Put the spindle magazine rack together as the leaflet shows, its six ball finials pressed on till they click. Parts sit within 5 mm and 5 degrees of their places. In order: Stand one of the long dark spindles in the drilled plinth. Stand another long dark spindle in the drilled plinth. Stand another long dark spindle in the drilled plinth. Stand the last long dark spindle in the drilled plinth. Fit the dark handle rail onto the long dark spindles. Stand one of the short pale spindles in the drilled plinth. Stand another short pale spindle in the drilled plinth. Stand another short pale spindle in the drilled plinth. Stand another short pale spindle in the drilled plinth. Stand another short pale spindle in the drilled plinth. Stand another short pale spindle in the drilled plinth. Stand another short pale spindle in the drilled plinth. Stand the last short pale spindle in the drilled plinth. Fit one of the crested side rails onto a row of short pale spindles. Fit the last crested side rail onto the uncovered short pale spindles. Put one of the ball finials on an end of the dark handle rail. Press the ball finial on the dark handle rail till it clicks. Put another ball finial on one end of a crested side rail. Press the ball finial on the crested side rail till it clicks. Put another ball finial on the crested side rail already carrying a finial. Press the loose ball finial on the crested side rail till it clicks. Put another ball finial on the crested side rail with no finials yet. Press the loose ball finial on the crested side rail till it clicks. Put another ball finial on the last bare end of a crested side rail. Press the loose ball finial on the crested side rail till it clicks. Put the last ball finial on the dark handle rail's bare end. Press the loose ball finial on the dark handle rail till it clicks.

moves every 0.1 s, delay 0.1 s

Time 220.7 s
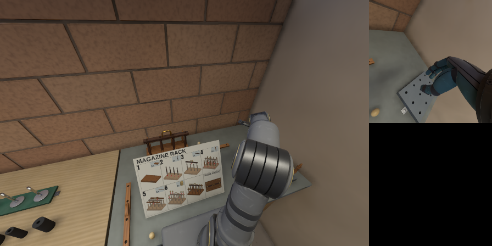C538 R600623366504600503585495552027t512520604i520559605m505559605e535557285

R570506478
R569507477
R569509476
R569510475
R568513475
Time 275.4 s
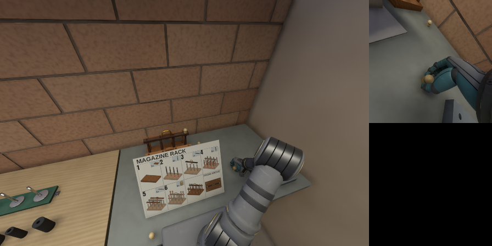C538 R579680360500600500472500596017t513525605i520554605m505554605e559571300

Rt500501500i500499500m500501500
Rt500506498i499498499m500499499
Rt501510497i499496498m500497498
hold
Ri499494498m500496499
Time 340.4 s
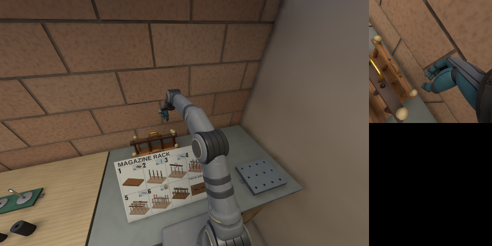C538 R468614403500600500449500586016t513525605i520553606m506554605e514571310

B477561499
B478560499
B480554499
B483546499
B487535500
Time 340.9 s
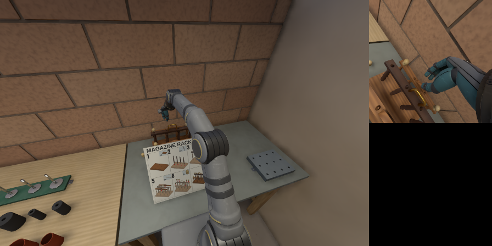C538 R467609402501600500449500586016t513525605i520553606m506554605e513567308

B492522500
B497511500
R503500502 B501513499
B503526500
B504540500
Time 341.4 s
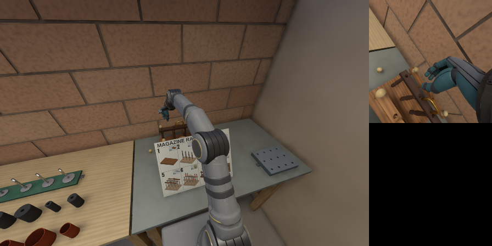C538 R472609403500600500449500586016t513525605i520553606m506554605e515566309

B505544500
B504536499
B502519499
hold
hold
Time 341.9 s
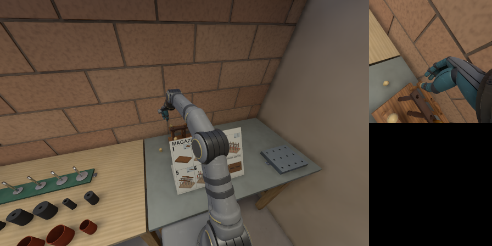C538 R474609406501600500449500586016t513525605i520553606m506554605e522566313

hold
hold
hold
hold
R494512499500505500500t500499500i500501500m500501500
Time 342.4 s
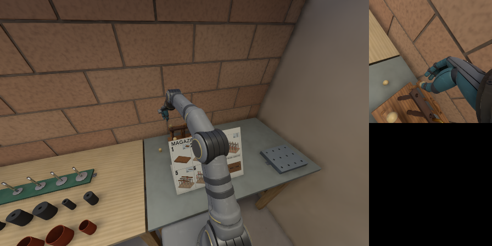C537 R473609405500600500450500587016t513525605i520553606m506554605e519567311

R487526497500510500500t500493500i500507500m500506500
R481541496500516500500t500491500i500509500m500509500
R479549496500520500500
R481552496500523500500
R483552496500525500500
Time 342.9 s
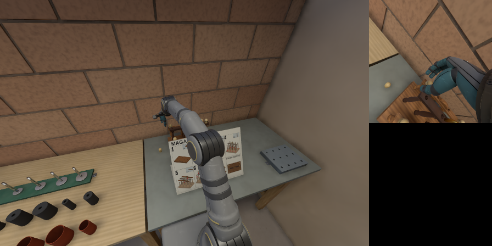C537 R468620404500600500462501593031t512517605i520561606m506562606e514567310

R485550495501525500500
R485549493501525500500
R486549492501525500500
R486551490501525500500
R487554490501525500500
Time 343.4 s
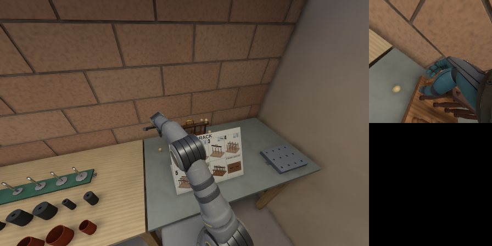C537 R462640402500600499495501600034t512516605i520563606m506563606e502572309

R487555490501523500500
R491550493500517500500
R495541495500511500500
R499526498
hold
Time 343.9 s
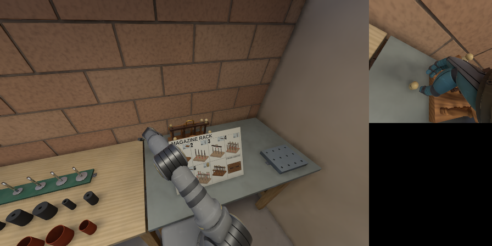C537 R457660398500600500523500597034t512516605i520563606m506563606e490583309

R501505500
hold
hold
hold
R501509501
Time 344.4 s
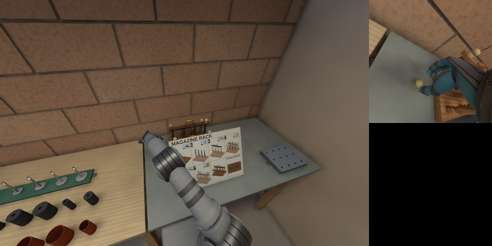C537 R457664398500600500525500597034t512516605i520563606m506563606e488585309

R501519501
R501528501
R501529501t500504500i500496500m500497500
R501523500i500497499m500498499
R501516500t501509499i499495499m500496499
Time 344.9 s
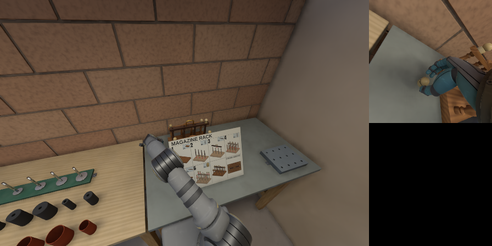C537 R457672398500600500525500597031t512518605i520561606m506562605e487589310

Rt500501500i500498500m500499500
Rt500504499i500497500m500498500
Rt500498500i501500500
Rt500502500i500498500m500498500
Rt500503500i500496500m500496500
Rm500496500
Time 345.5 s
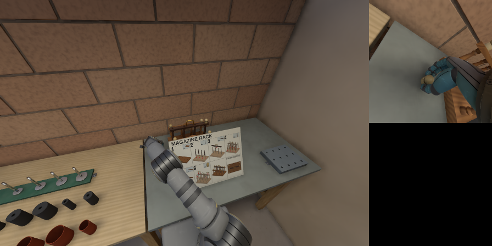C537 R457675398500600500525500597021t513523604i520556605m506557605e486591311

Rt500504500i500495500m500495500
Ri500496500m500496500
Rt500498500m500495500
Rt500503499i499499499m500499499
Rt501508498i499498499m500499499
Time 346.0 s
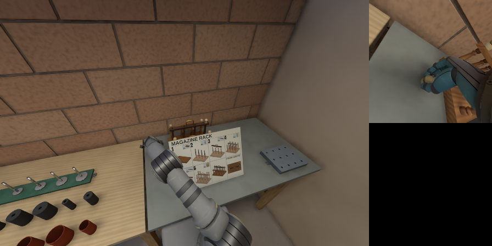C537 R457675398500600500525500597016t513524605i520551605m506553605e486591311

Rt501511497m499499499
Ri500497499m499497499
Rt500508498i500496499m500496499
hold
Ri499495499m500495498
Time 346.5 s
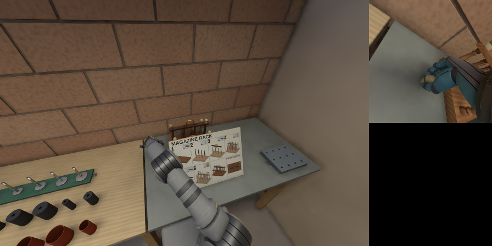C537 R457675398500600500525500597013t513527604i520552605m505554605e486591311

hold
hold
R501488500
R501476500500499501500
R503458500500496501500
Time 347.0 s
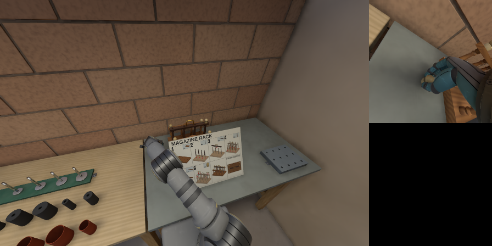C537 R457672398500600500525500597013t513526604i520551605m505553605e487590310

R505447501500492500500
R508437501500488500500
R510432502500485500500
R512429502500483500500
R513428503500482500500
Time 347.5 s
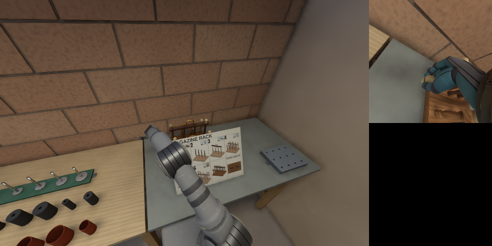C537 R459652399500600500512500599013t513526604i520551605m505553605e493578308

R516429505500481500500
R519430506500481500500
R526432509500481500500
R532437512500482500500
R542453516500485500500
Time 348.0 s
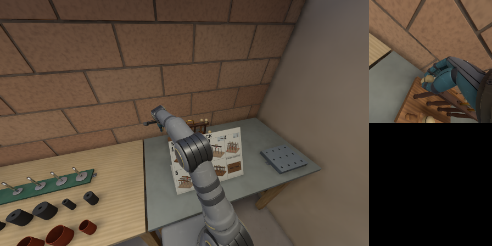C537 R468622401500600500484500599013t513526604i520551605m505553605e509566306

R548471518500488500500
R541495515500492500500
R527512510
R513518505
R505516502
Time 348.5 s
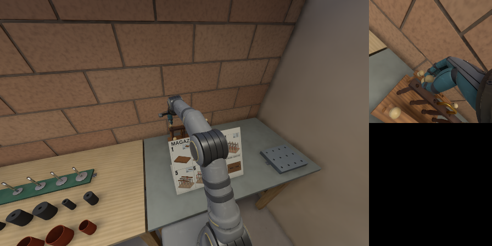C537 R481618406500600500473500596013t513526604i520551605m505553605e517564308

R502509501
R501505500
hold
hold
hold
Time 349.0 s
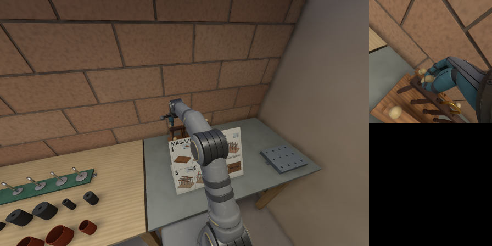C537 R481621406500600500473500596013t513526604i520551605m505553605e517565308

R500507500
R499513500
R499519500
R500519500
R501514500
hold
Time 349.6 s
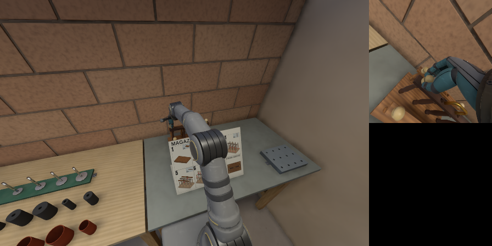C537 R481626406500600500473500596013t513526604i520551605m505553605e517565309

hold
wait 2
R500500501
hold
hold
R501500500
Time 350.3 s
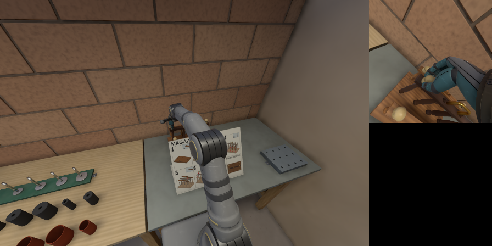C537 R481627407500600501473499596013t513526604i520551605m505553605e517566309

hold
R500500500
R500500501
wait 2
Rt500506498i499497499m500497499
Rt500502500i500499500m500499500
Rt500499500i500501500m500501500
Rt500499500
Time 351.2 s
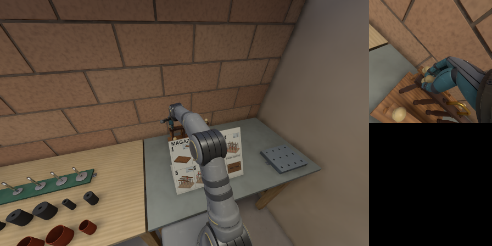C537 R481627407500600500473500596014t513525604i520551605m505553605e517566309

Rt500499500i500502500m500502500
Rt500498500i500503500m500503500
Rt500495500i500507500m500505500
Rt500494500i500507500m500505500
hold
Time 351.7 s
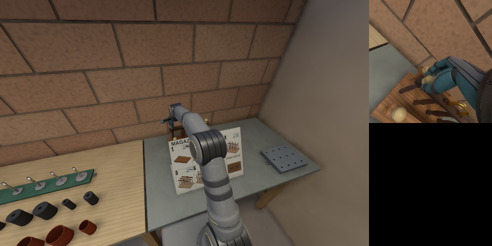C537 R481627407500600500473500596023t512522604i520557605m505558605e517566309

hold
R501499500
R502495500
R503489501t500503500i500497500m500498500
R503482501t500505500i500495500m500496500
R502477501i500495500m500496500
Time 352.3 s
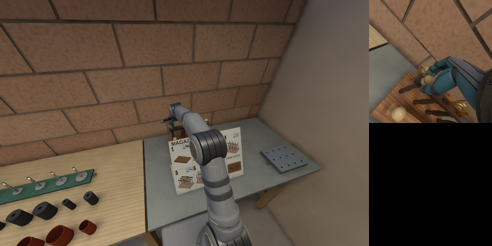C537 R481625407500600500473500596027t512520604i520559605m505559605e517565309

R501481500t500504500i500495500m500496500
Rt500504500m500496500
Rt501505499i500497499m500498499
Rt500500501i500498500m500499500
Rt500503500i500495500m500496500
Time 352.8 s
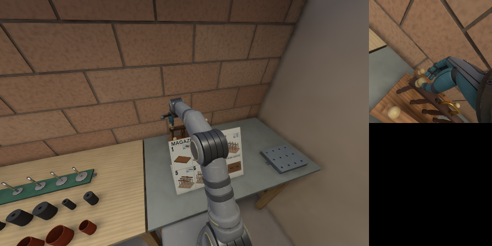C537 R482620407500600500473500596015t513526604i520553605m505554605e517565308

Rm500497501
Rt500505500i500495500m500496501
Rt500504500m500495500
Rt500503499i500498499m500498499
Rt501512496i499493498m500494497
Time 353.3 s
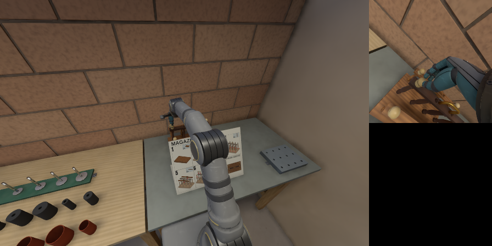C537 R482620407500600500473500596006t513530605i520547605m505550606e517565308

Rt500502500i500499500m500499500
R501499501t501509497i499496499m500495499
Rt502516493i498492497m499492497
R501500501t500496502i500502501m500501501
R500504500
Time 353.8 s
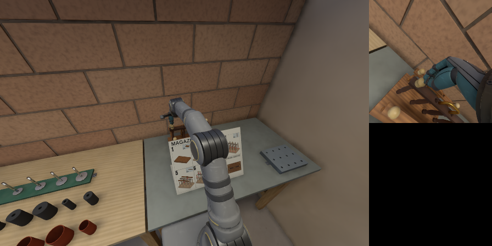C537 R482620407500600500473500596000t513538602i520544605m505544604e517565308

R500510500t500494502
R500514500
R501516500
R501516500
Rm500502502
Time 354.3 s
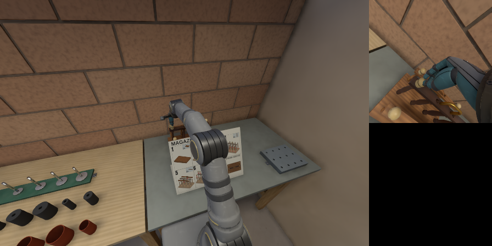C537 R481622407500600501473499596001t513531605i520546606m505545604e517565309

Rt499501500i500501500m500503503
Ri500501499
Rm501504503
hold
Rm501503502
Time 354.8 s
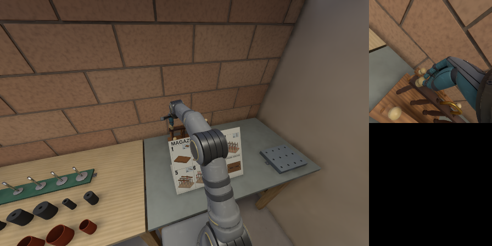C537 R481622408499600502473498596002t514532604i520547605m505546605e517565309

Rt498500500i500499500
R500509500t498495500i500504500m501507502
R500498500t497487500i501510500m501514501
R501484497t497479500i501518499m500521500
R505466488t499472499i501523498m499518498
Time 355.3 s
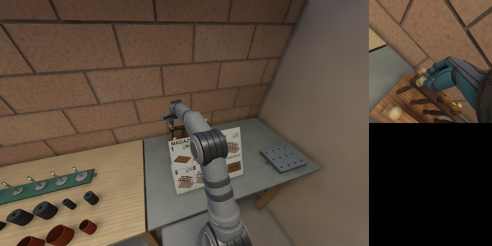C537 R481623407500600500473500596017t512526604i521554605m506557607e517565309

R510452475t501479500i499519500m499515499
R515450460t502488500
R519454449i499504501m500505500
R521459441
R521465440
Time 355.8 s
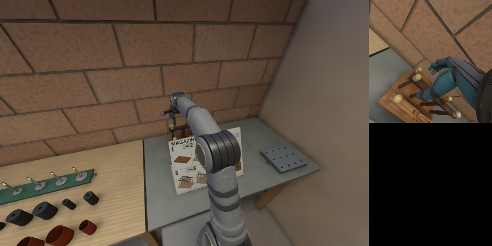C537 R485607397500600501473499596060t513503604i520576605m505575605e521557298

R519473446
R516482458
R510490475
hold
hold
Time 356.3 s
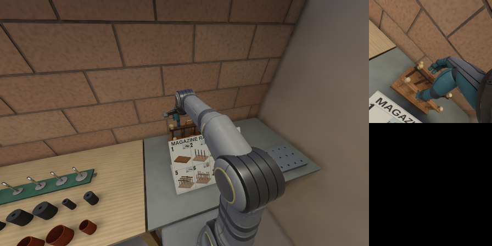C537 R492597377500600501473499596061t513503604i520576605m505576605e527551278

R501500500
hold
hold
hold
hold
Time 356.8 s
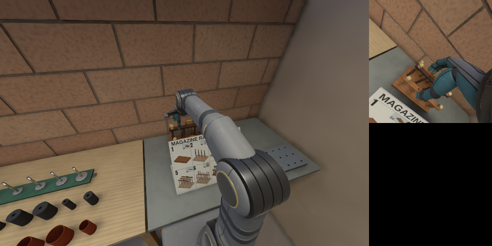C537 R492596376500600500473500596061t513503604i520576605m505576605e527550277

hold
hold
hold
hold
hold
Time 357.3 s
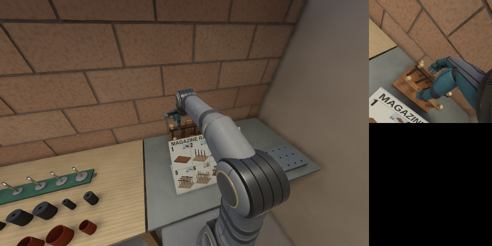C537 R492596376500600500473500596061t513503604i520576605m505576605e527550277

done
